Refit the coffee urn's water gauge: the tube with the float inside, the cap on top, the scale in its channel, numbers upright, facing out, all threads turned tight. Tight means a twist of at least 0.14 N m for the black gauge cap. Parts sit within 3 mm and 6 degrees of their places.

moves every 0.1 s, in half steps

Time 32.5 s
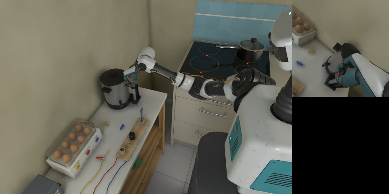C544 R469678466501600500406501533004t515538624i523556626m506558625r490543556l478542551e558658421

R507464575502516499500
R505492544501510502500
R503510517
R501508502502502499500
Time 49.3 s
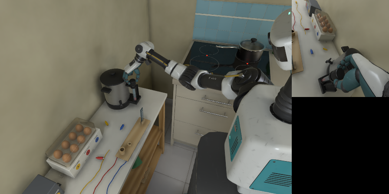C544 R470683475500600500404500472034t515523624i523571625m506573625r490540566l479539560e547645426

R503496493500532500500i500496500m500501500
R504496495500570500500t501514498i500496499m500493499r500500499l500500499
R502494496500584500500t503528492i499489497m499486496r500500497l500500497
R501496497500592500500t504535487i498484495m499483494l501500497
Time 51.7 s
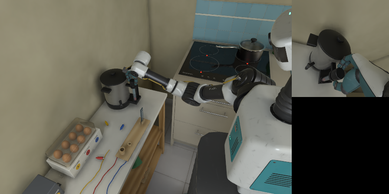C544 R470683475501600500430501572041t515519624i524575625m506575625r491540564l479539558e549661415

R501494497499392503500r499500502l500500501
R501496497498398501500t500502500m500499500
R502496499498402501500t501511499i499496500m500495499r499500500l500500499
R502494499498408501500t500502500i500499500m500499500r500500501l501500500
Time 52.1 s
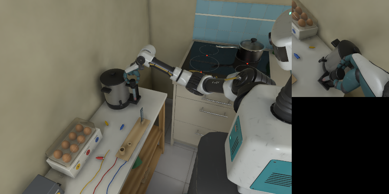C544 R470684474501600501400501510034t516524624i524573625m507572625r490540565l478539559e555653424

R502494499498414501500i500499501m500499501
R501494497498424501500i500496501m500501501
R501496495499448503500t499498501i500495500
Rt500505500m500496499
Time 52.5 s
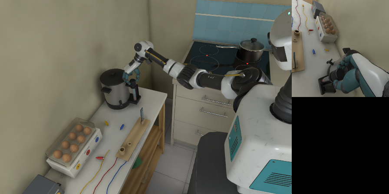C544 R470683474500600500406500466035t515521624i524569626m507573626r490540566l479539559e545643426

Rt502521495i499490497m499488496r500500498l500500498
R505494497500500500500t503533489i498485495m499483494r500500497
R503494498t502527491i498486496m499487495r500500497l500500497
Rt502525492r500500497
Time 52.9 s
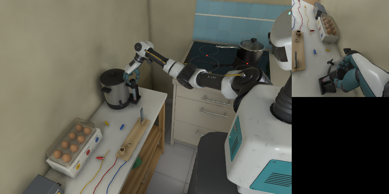C544 R470684474500600500406500465028t516526624i524568625m506569625r490540563l479539557e544642426

Rt501522493i498487497m500487496r500500497l501501498
R502494499502510499500t501521494i498488497m500488497r500500497l501501498
R503494498502536499500t501518495i499490497m500490497r500500497l500501498
R502494496502562499500t500516496i499492498m500492497l500500498
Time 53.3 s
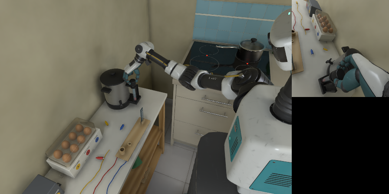C544 R470683474501600500402501480028t516525624i524568625m506569625r490540560l479540554e547645426

R502494496500580500500t500513497i499494499m500493498r500501497l500500498
R502496496500590500500t500511497m500494498l500501498
R502496496501596502500t500510497l500501498
R500496496501600502500t500509498r500501499
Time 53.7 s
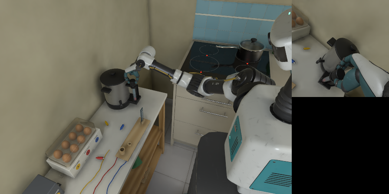C544 R470683474500600500408500540029t515525624i524569626m506570625r490541557l478541552e556655423

R501496497500606500500l500501499
R501496497499612498500t501511498i499493498m500492498r500501499
R502496499501618497500r499501499
R502496499502620499500t501512497r499502499
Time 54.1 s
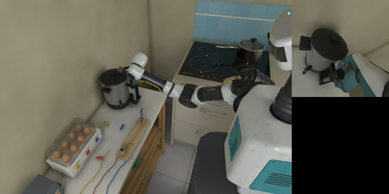C544 R469684475500600499463501593029t515525624i524568625m506569625r490542556l478542551e545661412

R503496498502618499500m500493498
R503494498501608497500
R503494498501600497500t500509498i499495499m500495498
R502494496499586498500t500503500i500498500m500498500
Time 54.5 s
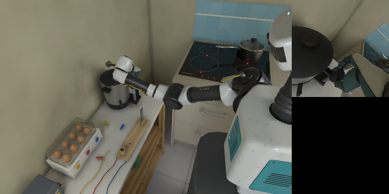C544 R469684475500600500535500594030t515524624i524568625m506569625r490543556l478542551e526652403

R504494495500570500500t500499500i500501500m500501500
R504494495500530500500t500498500i500503500m500502500
R506496494500482500500t500496500i500505500m500504500
R506498494500442500500t500495500i499506500m500505500r500499502l501498502
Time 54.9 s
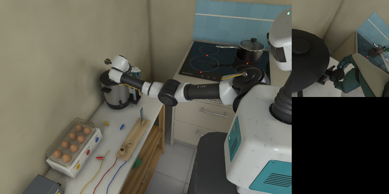C544 R469683475500600499544501590037t515521624i524572626m506573626r490543556l478542551e521646403

R505496497500420500500m500503500r501497504l500499502
R503496498500406500500i500502500r500499504l500499504
R503496498500394500500r500498504l500499503
R502496496500384500500r500499506l501498504
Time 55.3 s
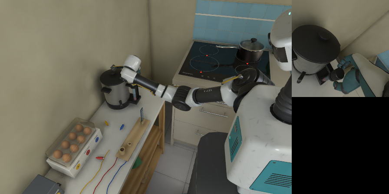C544 R470684474501600499479501598042t515518624i524575626m506575626r490540561l478540555e536659407

R501494497501380502500l501498503
R501494497499382503500r500501503l501499504
R502496496499386503500r500500502l500500502
R502496496498392501500t500502500i500497500m500497500l500500502
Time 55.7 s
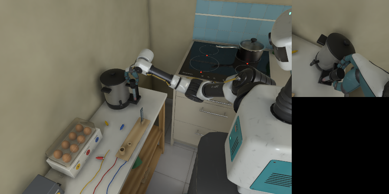C544 R470684474501600500415501553042t515518624i524575626m506575626r490540566l479539559e554659419

R502494499498400501500t501505499m500497499
R502494499498404501500t500501500m500498500
R502494499499410503500t501505499i499497499m500497499l500501500
R502496499499418503500t501517497i499491498m500491498r500500498l501501498
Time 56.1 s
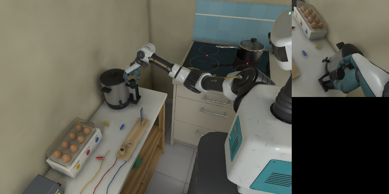C544 R470684475501600500400501491034t515523624i524571625m506572625r490540566l478539560e553650426

R501494497498436501500t503531491i498484496m499484495r500500497l501500497
R501494495500486500500t503535486i498481494m499482493r500500497l501500497
R503496493502540499500t503533487i498482495r500500497l501500497
R503494493503574501500t503532487m500484494r500500497
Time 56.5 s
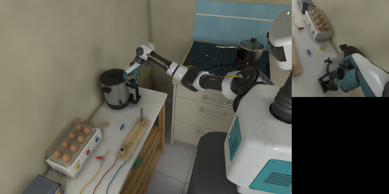C544 R470684475501600500400501491027t515527624i524569625m506569625r490540562l479539556e550647426

R501494495501586502500t503528490i498485496m500485495r500500497l500500498
R500496493499594503500t502522493i498487497m500488496r500500497l500500498
R499496494500600500500t502518495i498489498m500490497l500500498
R499496494500604500500t502514496i499492498m500492497r500501497l500501498
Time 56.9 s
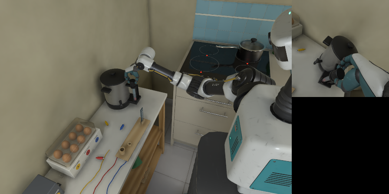C544 R470684474501600499415501553028t514526624i524569625m506570625r491540559l479539553e556657422

R498496497500612500500t502511498i499493499m500493498l500501498
R499496498502618499500t502509498i499494499m500494498
R499496498502620499500t502510498r499501499l500501499
R501496497502618499500
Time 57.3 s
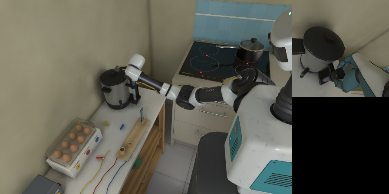C544 R469684475500600499478501598029t515525624i524569626m506569625r490541557l478541551e541661409

R501496497502612499500r500502499l500501499
R501496497502604499500t502509498i499495499m500495499
R501496497501590497500t501504499i500498499m500498499r500501500
R502496496501576497500t500499500i500501500m500501500r500499501l500499501
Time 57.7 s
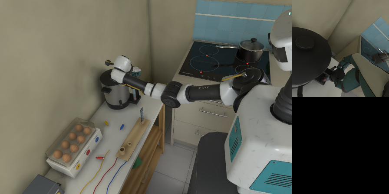C544 R469684475500600499544501590030t515525624i524569625m506570625r490542556l478542551e523649403

R502496496502540499500t500498500i500502500m500502500
R504496495502490499500t500496500i500504500m500504500
R507496496502450499500t500495500i500506500m500505500r500499502l500500502
R507494496500424500500i500504500r500500504l501498503
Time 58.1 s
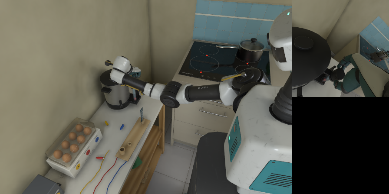C544 R469684474500600500534500594040t514520624i524575625m506575625r490541558l478541553e523649403

R505494497500408500500t501498500m500501500r500499503l501499505
R503496498500396500500r499501504
R501496497500388500500r500500504l500500503
R501496497501382502500i500499500
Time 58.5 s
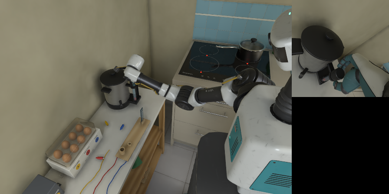C544 R470684474501600500463501593042t515519624i524576625m506575625r490541563l478539558e540661409

R501494497499382503500r500500502l500500502
R502494496498386501500r500500502
R503494498498392501500
R502496499498398501500t500502500i499498500m501499500
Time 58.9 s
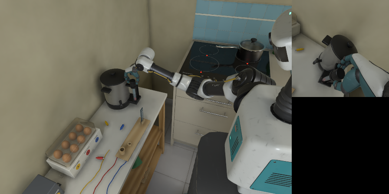C544 R470684474501600500408501540041t515519624i524575625m506575625r490541566l478539559e555657421

R502496499499404503500t501511499i499494499m500495499r500500499l501500499
R502494499499408503500t500504500i500497500m500498500r500499500l501500500
R503494501498416501500i500497500m500497500
R502494499498426501500t499503500m500498500r500500501
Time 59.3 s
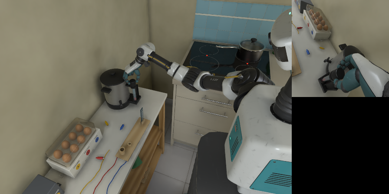C544 R470684475501600500402501480033t516524624i524571625m506572625r490540566l479539559e551648426

R500494496498452501500t501519495i499490498m500491497r500501498l500500499
R501496495500478500500t503531489i498484496m500485495r500500497l500500497
Ri499486496m500487495r500500497
Rt502531488i498485495m500485495r500500497l501500498
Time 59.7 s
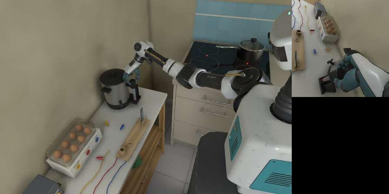C544 R470684475500600500406500465028t516527624i524569625m506570624r490540563l479539556e544642426

R502494496t502528490i498486496m499487496r500500497l501501498
Rt501524492i498488497m499488496l500501498
Rt501521494i499490498m500490497r500500497l500500498
R503492493t501518495i499492498m500492498l500500498
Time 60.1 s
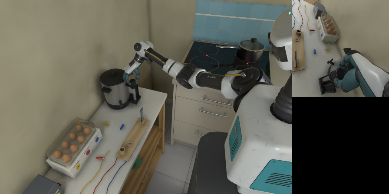C544 R470684475501600500406500465028t516526624i523569625m506570625r491540559l479540554e544642426

Rt500516496i500493498m500493498r500501497l500501498
Rt500513496i500494498m500494498l500501498
Rt501512497i500495499r499501498
Ri499495499r499501499l500501499
Rt501515496i499494499
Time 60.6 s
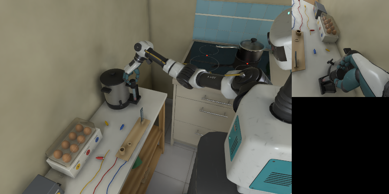C544 R470684475501600500406501465029t515525624i524569625m506570625r490541557l478542551e544642426

R502494496500512500500t501516496m500493498r500502499
R504494495500538500500t502517496i499493499m500492498
R503494493502564499500
R503494493501580502500
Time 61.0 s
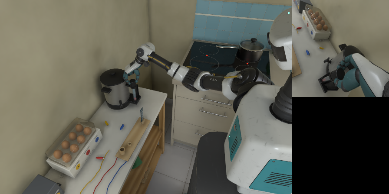C544 R470684474501600500400501495029t514526624i524569626m506571626r490543556l478542551e551648426

R501494495501588502500t502512497i499494498m500493498
R500494496500596500500t503511498m500494498
R499494494500602500500t503509498i499495499
R500494496500608500500
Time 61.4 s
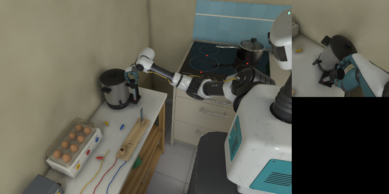C544 R470684474500600499418500557029t514526624i524569625m506571626r490543556l478542551e556658421

R500496496502612499500
R499496498502618499500m500493498
R499494498501620497500
R501494497501616497500
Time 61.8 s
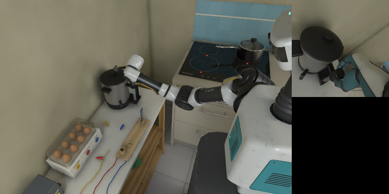C544 R469684474499600499485501599029t516526624i524569626m506571625r490543556l478542551e540661408

R501494497501608497500
R501494497502600499500t501507499i500496499m500496499
R502494496502586499500t500502500i500499500m500499500
R504494495501570497500t500499500i500501500m500501500
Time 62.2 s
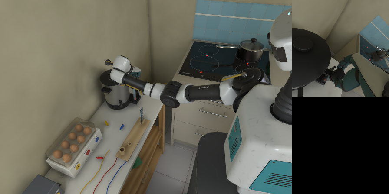C544 R469684475499600500547501588031t515525625i524569626m506571626r490543556l478542551e523649403

R504494495501524497500t500498500i500503500m500503500
R506494494499474498500t500496500i500505500m500505500
R507496496500436500500t500494500i500506500m500505500r500499502l500500502
R505496497500414500500i500503500m500502500r500498506l500498505
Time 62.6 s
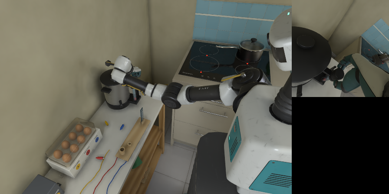C544 R470683474500600499529501596041t515520625i524576626m506577626r490542557l478542552e525651403

R502496496500402500500m500499500r500499504l500499503
R502496496500392500500l501498505
R502496496500386500500r500498504
R503496498500382500500
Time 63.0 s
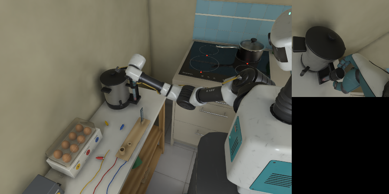C544 R470684474501600500455501590042t515518625i524576626m506575626r490540563l479539558e542661410

R502494499499382503500l500500502
R501494497499388503500r500500502
R501496497498392501500t500503500i500496500m500497500r500501502
R501496497498400501500t500506499i499496499m500497499r500501501
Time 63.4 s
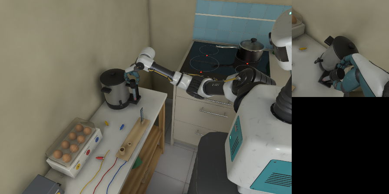C544 R470684474502600500406501533039t515520625i524574626m506574626r490540566l478539559e556657422

R502494499498406501500t500503500i500497500
R502494499498412501500t500508499i500496499m500496499
R502496499498418501500t501519495i499490498m500490497r500500498l500500498
R502496496499446503500t503532488i498483495m499483494r500500497l501500497
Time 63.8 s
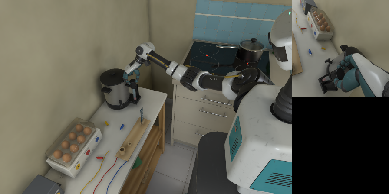C544 R470684475501600500403501476029t516526624i524569625m506570625r490540565l478539558e549646426

R501494495501500502500t502529490i498485496m499485495
R503494493500548500500i498485496m500485495r500500497l501501498
R501494495500576500500t502526491i499487497m500486496r500500497l500500498
R501496495500588500500t503523492i499489497m500488496l500500498
